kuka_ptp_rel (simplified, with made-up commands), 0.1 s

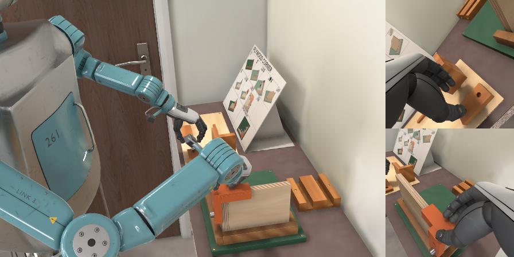R joints 53 9 -53 77 68 -67 13, 462 76 190, -42 32 -85, 70 71 -8, 24, tips 15 27 124, 21 66 125, 4 67 125. L joints -40 52 14 124 18 -49 40, 311 440 87, 3 10 -99, -98 -18 -5, 38, tips 15 -21 124, 21 -74 125, 4 -74 125. Torso joints 406. Base. Camera 573 -736 816, -18 85 -50, 98 17 -8

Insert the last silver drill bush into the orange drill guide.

R: PTP_REL {A1 -0.01, A2 0.02, A3 0.00, A4 0.06, A5 -0.01, A6 0.00, A7 0.03}
R: GRIP(25.7)
L: PTP_REL {A1 0.21, A2 1.10, A3 -0.46, A4 -3.05, A5 3.06, A6 2.74, A7 -1.09}
L: GRIP(37.8)
